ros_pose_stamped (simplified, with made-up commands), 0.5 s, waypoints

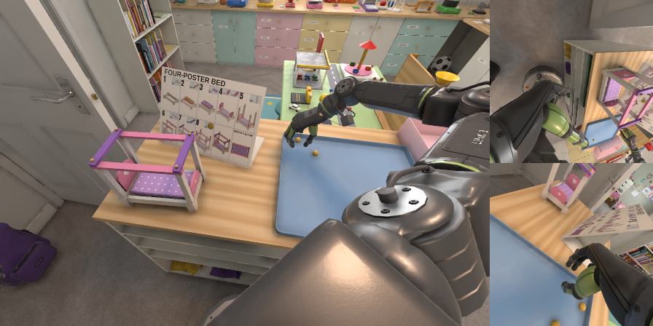R 378 -514 114, -1 0 -100, 69 73 -1, 31, tips 15 23 125, 24 69 125, 6 70 125, -10 41 66, -22 39 59. L 431 266 246, -7 -98 -18, -15 -17 98, 96, tips 15 12 123, 21 -106 124, 4 -106 125, -13 -107 122, -28 -104 102. Base. Head -37 49. Camera 83 -48 612, 52 -39 -76, -61 -80 0
right_pose: {position: {x: 0.3784, y: -0.5138, z: 0.1139}, orientation: {x: -0.369, y: -0.929, z: 0.002, w: 0.006}}
right_gripper: {position: 0.0311}
right_thumb: {thumb_x: 0.0146, thumb_y: 0.0234, thumb_z: 0.1245}
right_index: {index_x: 0.0240, index_y: 0.0694, index_z: 0.1250}
right_middle: {middle_x: 0.0061, middle_y: 0.0695, middle_z: 0.1253}
right_ring: {ring_x: -0.0097, ring_y: 0.0406, ring_z: 0.0655}
right_little: {little_x: -0.0215, little_y: 0.0394, little_z: 0.0593}
left_pose: {position: {x: 0.4306, y: 0.2657, z: 0.2460}, orientation: {x: 0.763, y: -0.078, z: 0.021, w: 0.641}}
left_gripper: {position: 0.0960}
left_thumb: {thumb_x: 0.0150, thumb_y: 0.0120, thumb_z: 0.1231}
left_index: {index_x: 0.0211, index_y: -0.1057, index_z: 0.1242}
left_middle: {middle_x: 0.0040, middle_y: -0.1062, middle_z: 0.1253}
left_ring: {ring_x: -0.0126, ring_y: -0.1069, ring_z: 0.1215}
left_little: {little_x: -0.0281, little_y: -0.1044, little_z: 0.1022}
base: {forward: 0.0000, left: 0.0000, turn_left: 0.000}
head: {pan: -0.651, tilt: 0.863}

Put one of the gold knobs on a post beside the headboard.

right_pose: {position: {x: 0.3515, y: -0.6125, z: 0.0484}, orientation: {x: -0.369, y: -0.929, z: 0.003, w: 0.002}}
right_thumb: {thumb_x: 0.0147, thumb_y: 0.0233, thumb_z: 0.1245}
right_ring: {ring_x: -0.0097, ring_y: 0.0407, ring_z: 0.0657}
right_little: {little_x: -0.0213, little_y: 0.0394, little_z: 0.0593}
left_pose: {position: {x: 0.4306, y: 0.2653, z: 0.2462}, orientation: {x: 0.763, y: -0.078, z: 0.022, w: 0.641}}
